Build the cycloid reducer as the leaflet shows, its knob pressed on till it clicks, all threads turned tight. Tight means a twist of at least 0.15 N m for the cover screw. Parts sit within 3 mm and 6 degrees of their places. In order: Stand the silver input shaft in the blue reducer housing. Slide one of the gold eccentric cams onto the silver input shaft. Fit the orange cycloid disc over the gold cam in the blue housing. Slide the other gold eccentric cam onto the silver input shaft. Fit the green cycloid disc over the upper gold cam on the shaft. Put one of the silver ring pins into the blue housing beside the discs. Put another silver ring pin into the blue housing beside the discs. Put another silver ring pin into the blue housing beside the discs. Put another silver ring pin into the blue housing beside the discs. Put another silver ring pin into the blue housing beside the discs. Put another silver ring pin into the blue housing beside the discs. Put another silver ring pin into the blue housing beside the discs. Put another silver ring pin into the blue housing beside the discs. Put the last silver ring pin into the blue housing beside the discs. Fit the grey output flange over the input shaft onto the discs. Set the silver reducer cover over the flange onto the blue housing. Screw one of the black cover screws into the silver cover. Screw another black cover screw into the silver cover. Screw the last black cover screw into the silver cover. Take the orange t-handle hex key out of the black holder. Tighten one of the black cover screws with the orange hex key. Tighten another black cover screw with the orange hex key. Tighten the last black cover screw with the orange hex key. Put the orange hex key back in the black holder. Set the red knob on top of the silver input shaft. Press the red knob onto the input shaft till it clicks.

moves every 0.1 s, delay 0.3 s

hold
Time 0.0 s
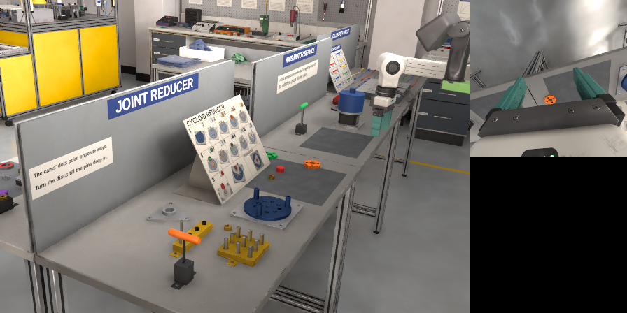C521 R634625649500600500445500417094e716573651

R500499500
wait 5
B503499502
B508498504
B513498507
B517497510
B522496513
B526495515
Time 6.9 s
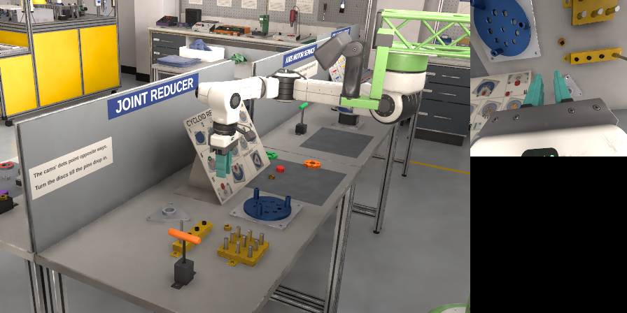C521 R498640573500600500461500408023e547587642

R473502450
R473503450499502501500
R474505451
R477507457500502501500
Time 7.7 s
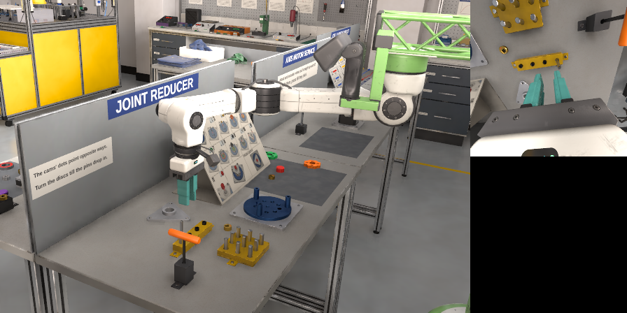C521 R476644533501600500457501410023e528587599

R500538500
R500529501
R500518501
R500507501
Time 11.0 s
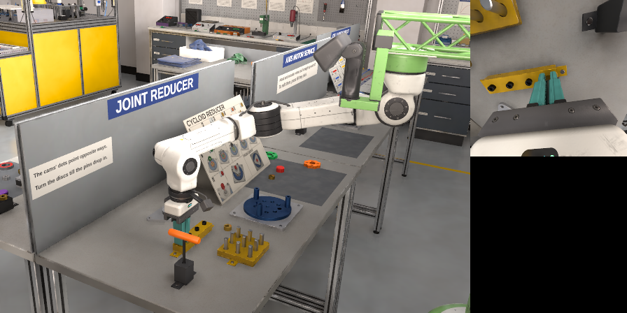C521 R474671529500600500456500410009e529600590

R500495500
hold
hold
hold
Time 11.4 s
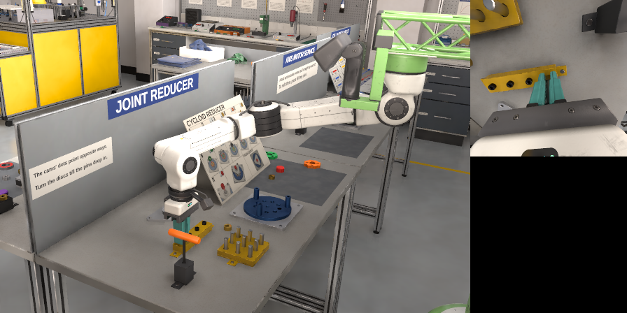C521 R474671529500600500457500410010e529600590

R500496500
hold
hold
R500496500
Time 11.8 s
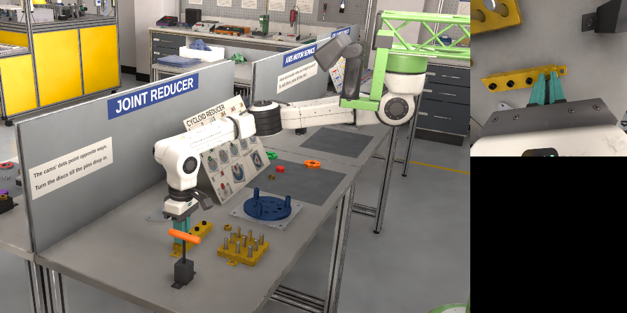C521 R474670529500600500457500410010e529600590

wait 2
R500496500
hold
R500496500
hold
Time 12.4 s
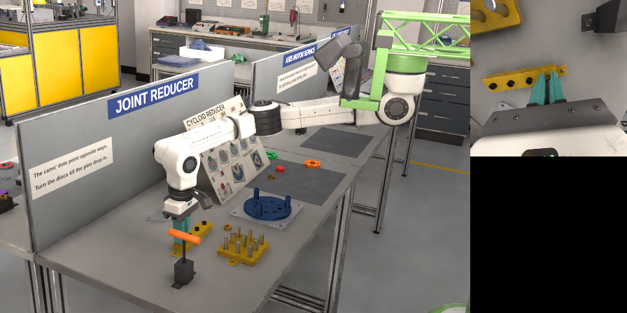C521 R474670529500600500456500410010e529600590

R500495500
hold
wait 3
R500495500
hold
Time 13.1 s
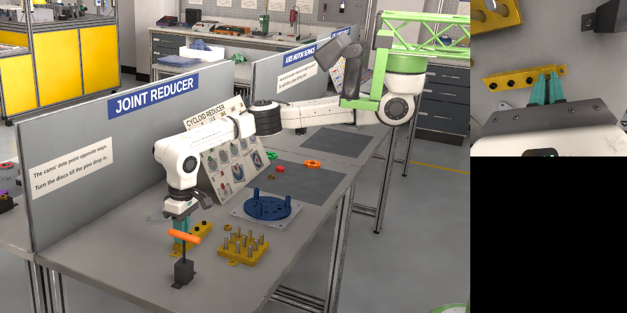C521 R474670529500600500456500410010e529600590

hold
R500495500
hold
hold
R500495500
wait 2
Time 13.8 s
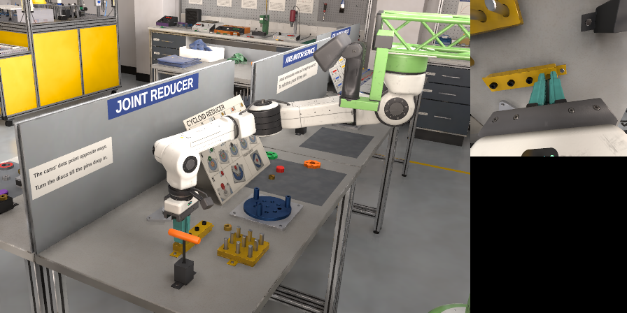C521 R474670529500600501456500410010e529600590

R500495500
R500494500
hold
hold
hold
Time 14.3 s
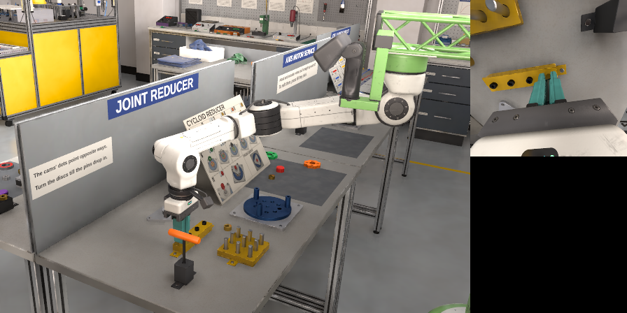C521 R474670529500600500456500410010e529600590

hold
R500494500
hold
hold
R501494500
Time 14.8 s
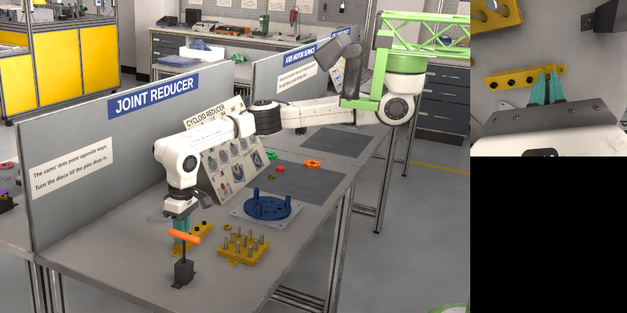C521 R474669529500600500456500410010e529599590

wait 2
R500494500
hold
R500493500
hold
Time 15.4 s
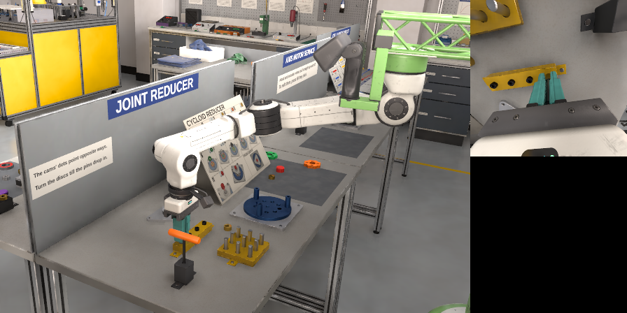C521 R474669529500600500456500410010e529599590

hold
hold
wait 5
R501494500
hold
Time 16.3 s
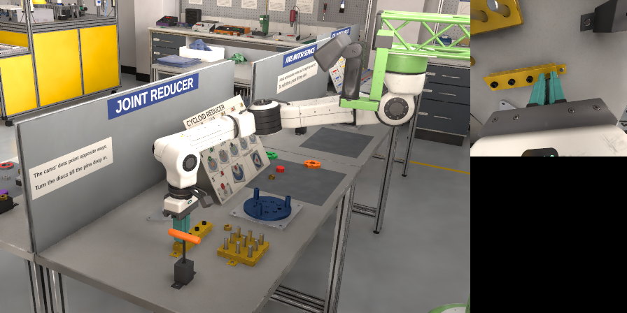C521 R474669529500600500456500410010e529599590

R501493500
hold
hold
hold
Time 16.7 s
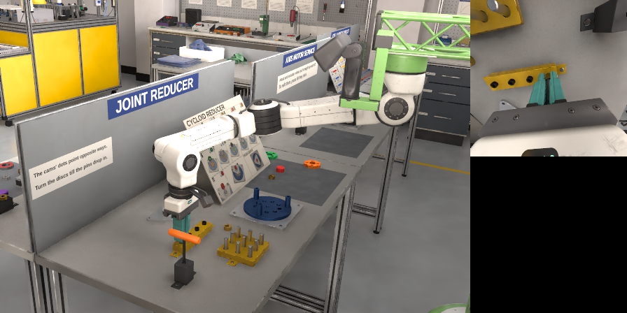C521 R474669529500600500456500410010e529599590

hold
hold
hold
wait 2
R501500500
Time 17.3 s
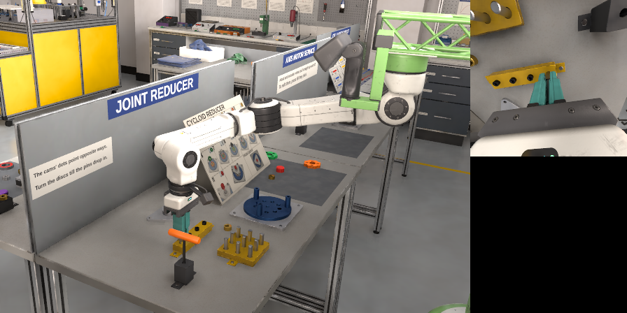C521 R474667529500600500455500411009e529598590

hold
R500499500
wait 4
R501498500
hold
hold
hold
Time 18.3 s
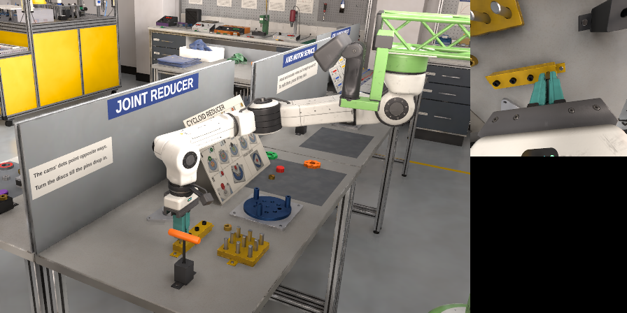C521 R474667529500600500455500410009e529598590

R501491500
R501483501
R504475504
R509474509
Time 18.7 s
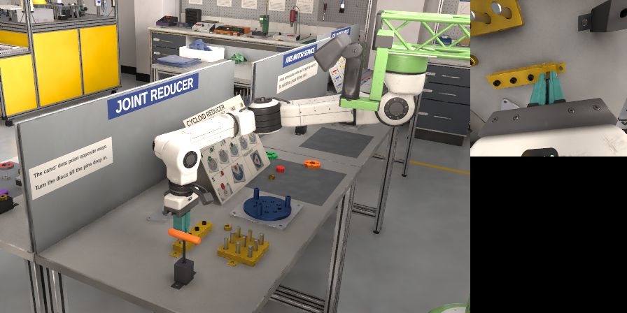C521 R474667529500600500455500410009e529598590

R519478520e503494534
R529485532
R535491538
R538493539
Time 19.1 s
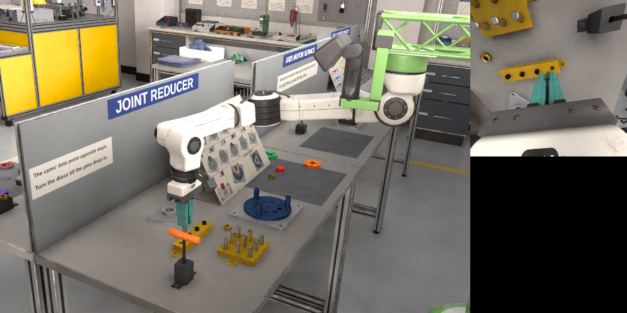C521 R477657531500600500456500410008e528594594

R538496539
R538498540
R538499540
R538500540e525505545
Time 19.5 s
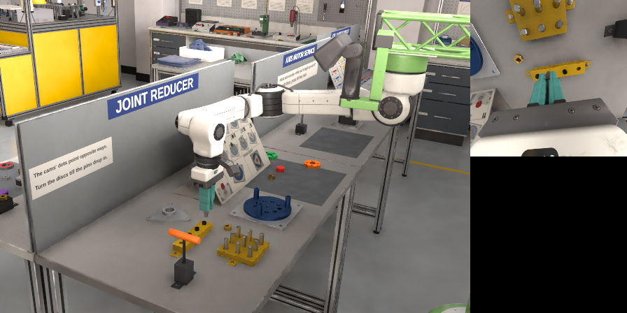C521 R492653546499600500455500410008e533593615

R538502540e528508543
R538503540e531506543
R538505540
R538506539
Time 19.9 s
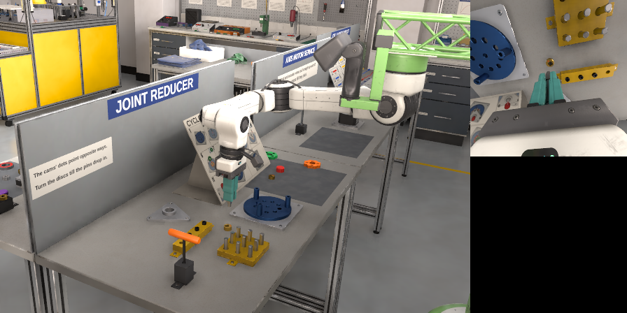C521 R507653562499600500456500410008e542594635

R537508538
R535510537
R530513532
R524516525
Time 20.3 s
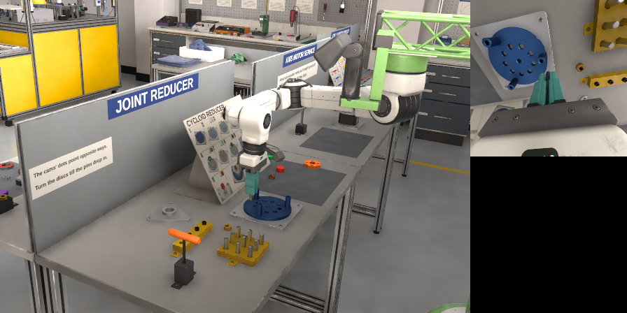C521 R523655578499600500455500410008e556596651

R514516514
R505512505e509510504
R501507501
hold
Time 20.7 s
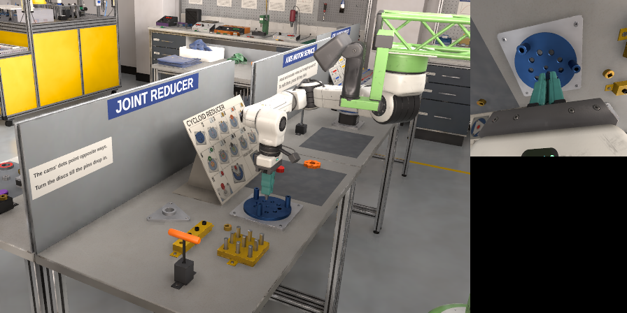C521 R535661590500600500455500410008e572598663

hold
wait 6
R500504500500500501500
R500508499500501502500
R500510499
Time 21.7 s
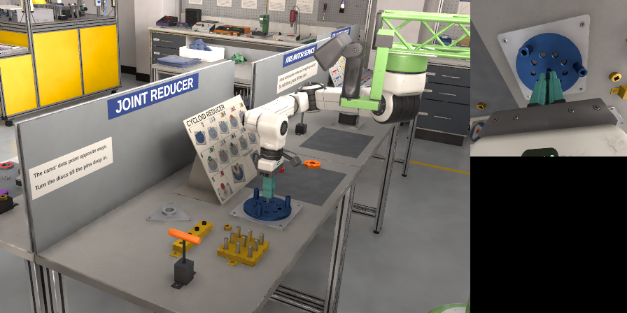C521 R536664591500600500455500410008e574600664

R500510500
R500509500
R500507500
R500504500
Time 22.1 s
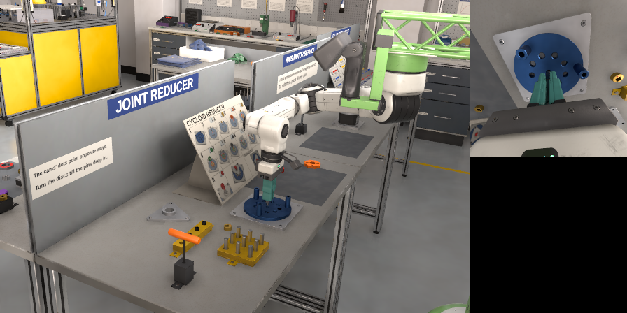C521 R536667591498600500455499411008e574602664

hold
hold
R500500500501500500513
hold
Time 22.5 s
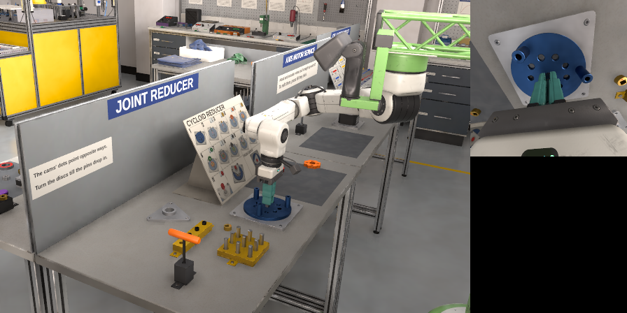C521 R535670591498600500455499411009e575603663

hold
hold
hold
hold
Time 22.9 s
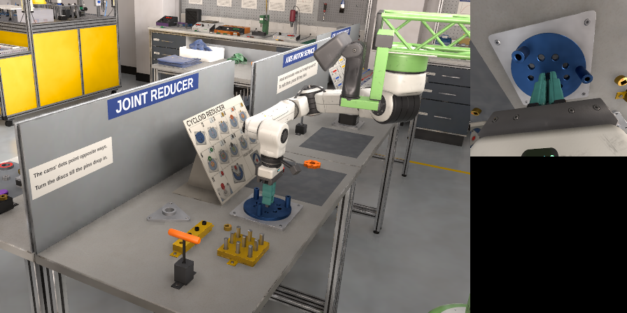C521 R535670591498600501455500411008e574603663

R501499500
hold
hold
hold
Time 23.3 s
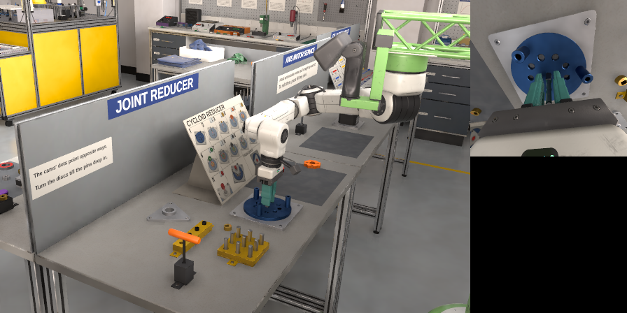C521 R535670591498600501455500411021e574603663

hold
hold
hold
hold
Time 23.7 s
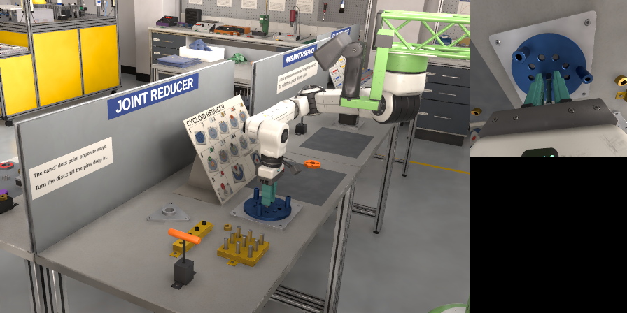C521 R536670591498600501455500411021e574603663

hold
hold
hold
R500491500
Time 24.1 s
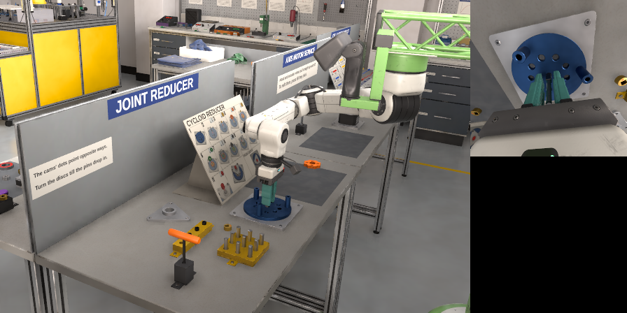C521 R536670591498600501455500411021e574603663

R500480500
R500465500
R500456500500500500518e497478503
R500458501500503500500
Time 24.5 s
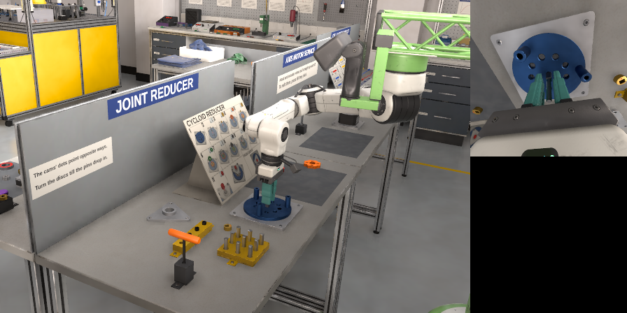C521 R536667591498600501455500411021e574602663

R501469504499509500500
R502480517499519500500
R503489532500526499500
R504496545500529499500
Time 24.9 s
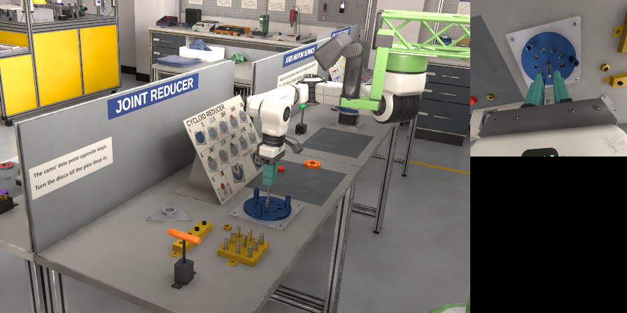C521 R536651591498600501452500412021e573594664

R505502552499528500500
R505506556499525500500e554508519
R505509556500523500500
R505511556500522500500
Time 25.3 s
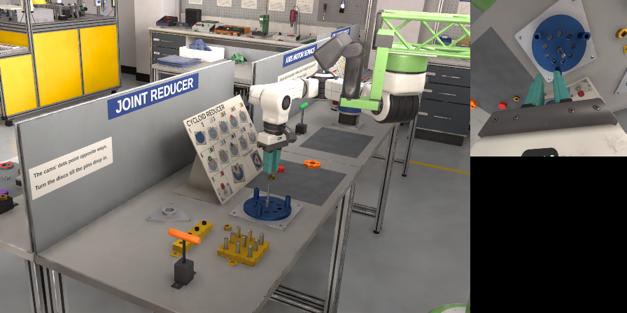C521 R537647605499600501424500435021e584591670

R505512555500522500500
R505514555500522499500
R505516554500523499500
R504518550500526500500
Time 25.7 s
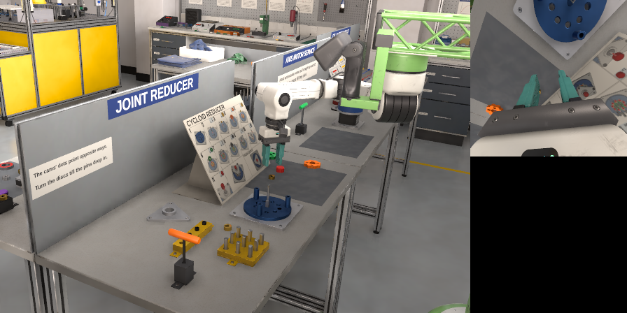C521 R540651628499600500407499464039e605594676

R504519544500527500500e520514498
R503519530500525500500
R502517518501521500500
R500514507501512500500
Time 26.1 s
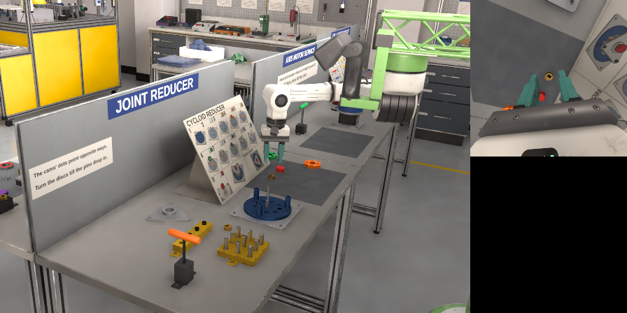C521 R542658650500600499400500498039e619596677

R500513502
R500508500500501500500
hold
hold
